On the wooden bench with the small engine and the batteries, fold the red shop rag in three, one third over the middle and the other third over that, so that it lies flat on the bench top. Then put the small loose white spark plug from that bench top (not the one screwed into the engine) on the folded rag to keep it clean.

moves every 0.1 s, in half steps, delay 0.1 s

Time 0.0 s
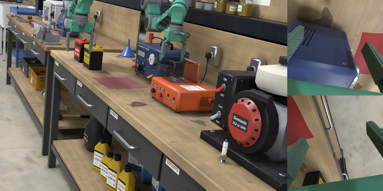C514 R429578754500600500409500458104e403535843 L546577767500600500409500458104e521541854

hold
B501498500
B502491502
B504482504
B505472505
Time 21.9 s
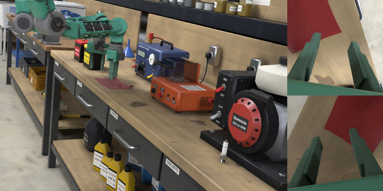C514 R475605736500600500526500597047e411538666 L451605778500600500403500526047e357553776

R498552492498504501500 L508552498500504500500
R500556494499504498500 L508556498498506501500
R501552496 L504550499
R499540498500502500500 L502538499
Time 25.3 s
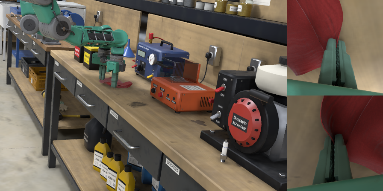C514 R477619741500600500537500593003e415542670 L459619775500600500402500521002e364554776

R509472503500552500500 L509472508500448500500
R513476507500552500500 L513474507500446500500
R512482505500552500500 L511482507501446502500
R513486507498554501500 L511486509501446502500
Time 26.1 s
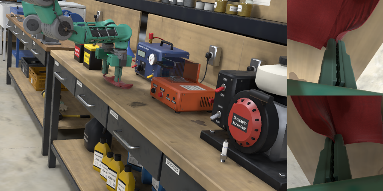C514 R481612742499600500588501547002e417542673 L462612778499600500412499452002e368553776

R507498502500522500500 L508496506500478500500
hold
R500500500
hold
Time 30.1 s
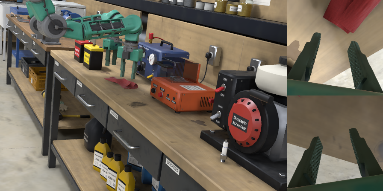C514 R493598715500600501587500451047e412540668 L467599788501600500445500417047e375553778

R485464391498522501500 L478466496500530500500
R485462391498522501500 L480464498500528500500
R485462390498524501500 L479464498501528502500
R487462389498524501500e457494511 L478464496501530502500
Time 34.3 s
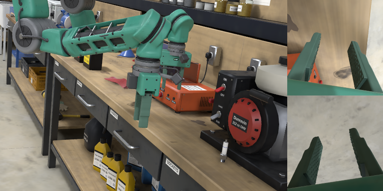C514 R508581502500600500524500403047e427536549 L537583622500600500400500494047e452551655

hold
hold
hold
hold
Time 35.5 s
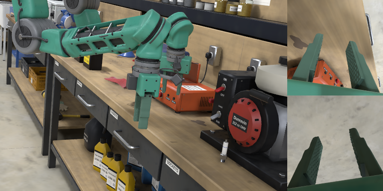C514 R508581501500600500523500403047e427536547 L535584601507597521405500532040e460548645

L506500383532562482500
L516502382530562480500
L528504380526562477500
L541506381525562473500
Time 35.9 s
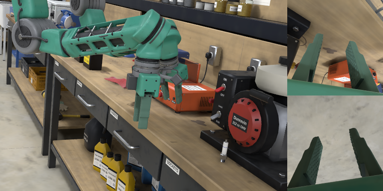C514 R508581501500600500523500403047e427536547 L538584578531589534428499569040e465546632

L551508382520562471500
L560510383517562467500
L570516386513562467500
L578526394510562465500
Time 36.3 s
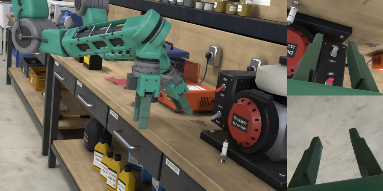C514 R508581501500600500523500403047e427536547 L549586554562574526462499593040e466543622

L587538415506554471500
L589548441501542477500
L577546472498524486500
L556540493
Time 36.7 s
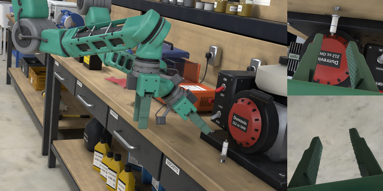C514 R508581501500600500523500403047e427536547 L563593541577563509489499599040e469542618

L532524501497502499500
hold
L503502503
hold
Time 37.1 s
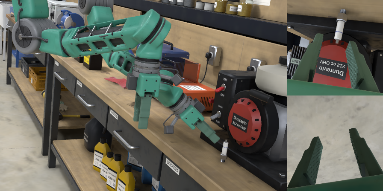C514 R508581501500600500523500403047e427536547 L569597541578562507492500600040e472541617

hold
hold
L519514507
L537528512
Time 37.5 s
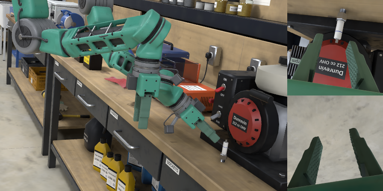C514 R508581501500600500523500403047e427536547 L570598541578562507491500600040e472541617

L551538516
L555540515500498500488
L549540510
L540532507
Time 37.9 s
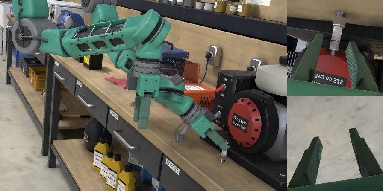C514 R508581501500600500523500403047e427536547 L580606544578562508490500600040e479536613

L521518502
hold
hold
L500498500500502500478
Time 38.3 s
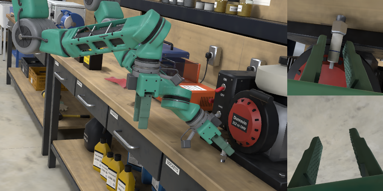C514 R508581501500600500523500403047e427536547 L583608545578562508490500600028e481534611

hold
L500500500500500500500
hold
hold
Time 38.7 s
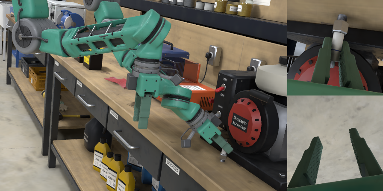C514 R508581501500600500523500403047e427536547 L583608545578562507491500600013e481534611

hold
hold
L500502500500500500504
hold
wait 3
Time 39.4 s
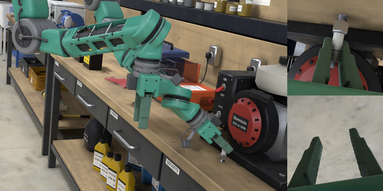C514 R508581501500600500523500403047e427536547 L583608545578562507491500600013e481534611

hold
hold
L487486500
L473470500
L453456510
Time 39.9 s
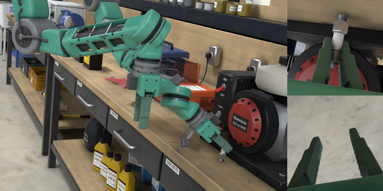C514 R508581501500600500523500403047e427536547 L581605544578562507491500600014e479537613

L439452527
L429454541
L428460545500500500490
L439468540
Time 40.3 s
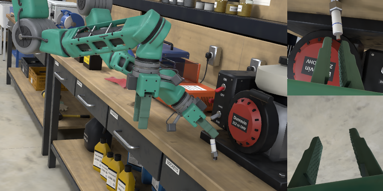C514 R508581501500600500523500403047e427536547 L567596551578562507491500600013e467546626

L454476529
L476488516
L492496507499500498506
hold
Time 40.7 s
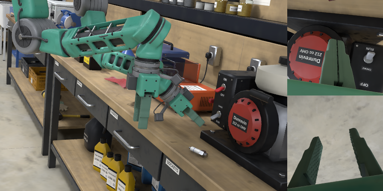C514 R508581501500600500523500403047e427536547 L561593555578562506491501600000e463548632

hold
L500500500
L500500500501498502532
L499504504500484506500
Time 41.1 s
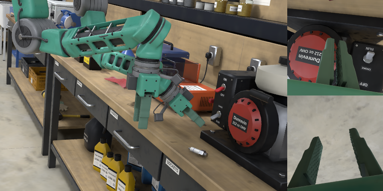C514 R508581501500600500523500403047e427536547 L561593555578562507491501600011e463548632

L498506507500466513500
L496510508496448520500
L495512510491436526500
L491516511487430527500
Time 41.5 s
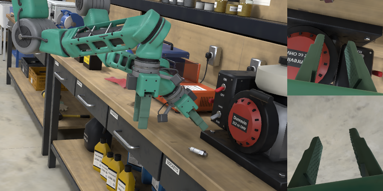C514 R508581501500600500523500403047e427536547 L561595557568569524466501594036e467545624

L490516509485428526500
L489514505482426524500
L488514502479426521500
L489514499476426518500
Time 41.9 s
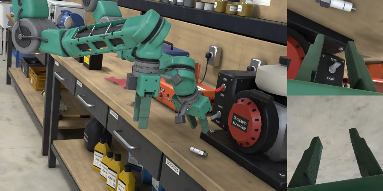C514 R508581501500600500523500403047e427536547 L559598558534584543421501561036e483529607

L489514497473428515500
L491512497470428511500
L494514494469428509500
L495514491470428505500
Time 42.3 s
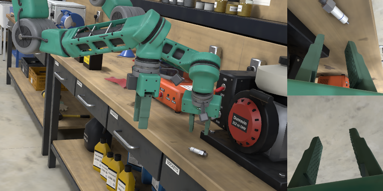C514 R508581501500600500523500403047e427536547 L556601557506593536401500515036e492521605

L498512488471428501500
L498512488470428497500
L501512489470428492500
L505510488474430489500
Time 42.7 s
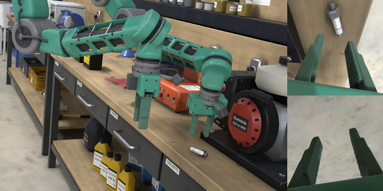C514 R508581501500600500523500403047e427536547 L556603555495598518404500472036e494524609

L507510489476434489500
L508508491482448489500
L505506496486462490500
L503502495494480494500
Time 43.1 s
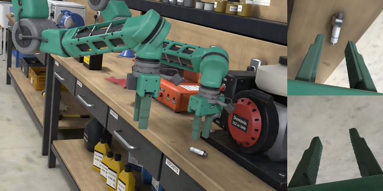C514 R508581501500600500523500403047e427536547 L558605553499600501425500434036e489533617

hold
hold
hold
hold
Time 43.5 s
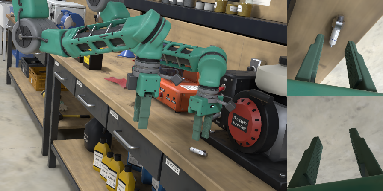C514 R508581501500600500523500403047e427536547 L558605553500600500427500431036e489534617

hold
L498516501
L499532503
L497548503
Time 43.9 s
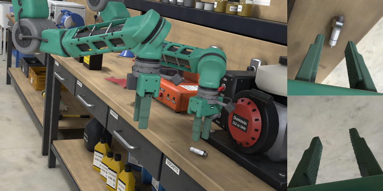C514 R508581501500600500523500403047e427536547 L558607553500600500427500431036e489534617

L498550501498500501490
L498548501
L500536500500500500480
L500522500
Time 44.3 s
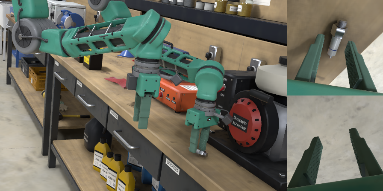C514 R508581501500600500523500403047e427536547 L557616554499600500427499431035e490533617

L501508497499500498476
L500506500
hold
hold
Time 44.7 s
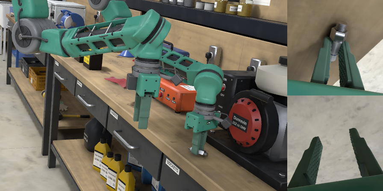C514 R508581501500600500523500403047e427536547 L557618553500600500427500431014e490533616

hold
L498504501500500500495
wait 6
L498484501
L495460506
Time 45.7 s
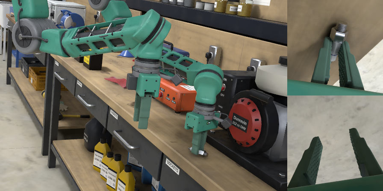C514 R508581501500600500523500403047e427536547 L557618553500600500427500431014e490533616

L487434519
L475424535501500502500
L461426550
L457434557
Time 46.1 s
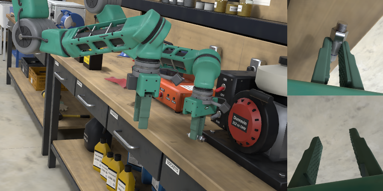C514 R508581501500600500523500403047e427536547 L554606558500600499427500431014e485538621

L460448552
L471462540
L484478522
hold
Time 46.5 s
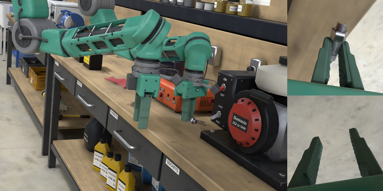C514 R508581501500600500523500403047e427536547 L547596567500600499427499431014e477544630

hold
L500500500
hold
L494500514
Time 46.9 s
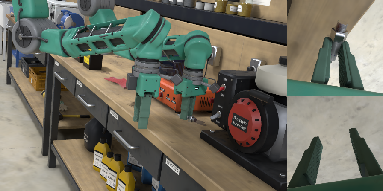C514 R508581501500600500523500403047e427536547 L546595568499600500427500431014e477544630

L485500540
L472500571500502500500
L461500596
L454500608502502499500
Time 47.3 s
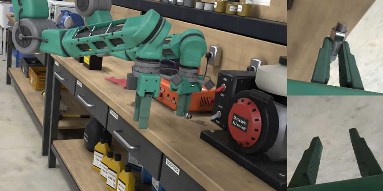C514 R508581501500600500523500403047e427536547 L542595580500600499427499432014e469549638

L453500613502502499500
L453500613
L453500613500504500500
L452500615
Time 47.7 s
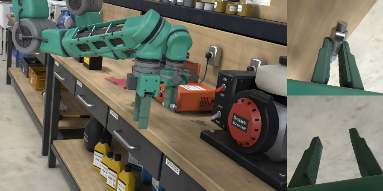C514 R508581501500600500523500403047e427536547 L533595599500600500426500433014e458551649

L452500615503504501500
L454500615
L453500613
L454500615500502500500
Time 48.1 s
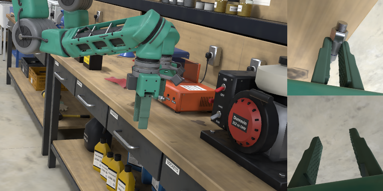C514 R508581501500600500523500403047e427536547 L523595625500600500425500434014e437551659

L452500615500504500500
L454500615
L453500613502502499500
L454500615502502499500
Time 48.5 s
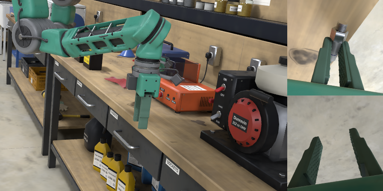C514 R508581501500600500523500403047e427536547 L513595647500600499423499436014e420546657

L452502615
L454502615503502501500
L454500615503504501500
L456500616
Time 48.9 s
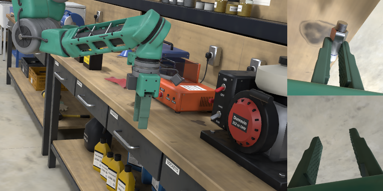C514 R508581501500600500523500403047e427536547 L504595670500600499422499437014e414542643

L457502620
L462506621502502499500
L469508623503504501500
L475510623503504501500
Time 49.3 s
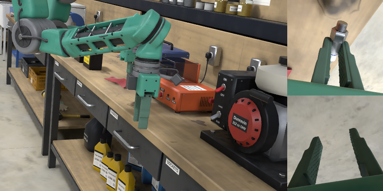C514 R508581501500600500523500403047e427536547 L497595690501600499421500438014e421543634

L482512625
L486516626502502499500
L489516627
L489516627503504501500
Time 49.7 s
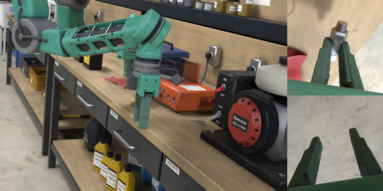C514 R508581501500600500523500403047e427536547 L493598714500600499420500440014e436548637

L491516626
L490518624
L490520622502502499500
L490532616
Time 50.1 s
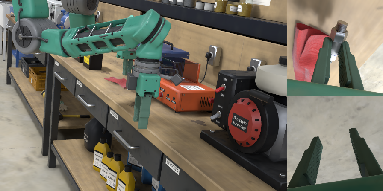C514 R508581501500600500523500403047e427536547 L491602741500600500419500441014e451551656

L492548603502502499500
L494560577500502500500
L497558545
L500542519
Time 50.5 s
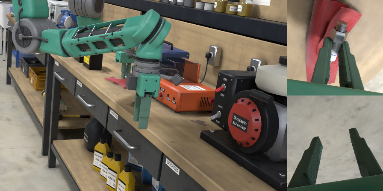C514 R508581501500600500523500403047e427536547 L489612757500600499418499443014e455550669

hold
hold
L501500502
hold
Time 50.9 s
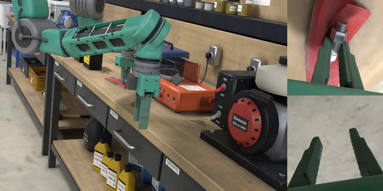C514 R508581501500600500523500403047e427536547 L489615757500600500418500443014e455550669

hold
L500504500
L500508500
L500510500
L500510500
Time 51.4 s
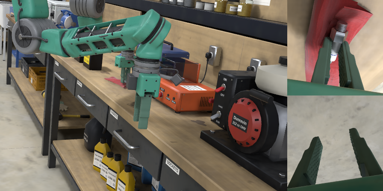C514 R508581501500600500523500403047e427536547 L489616757500600499418500443014e455550669

L500510500
L500510500
L499498498
hold
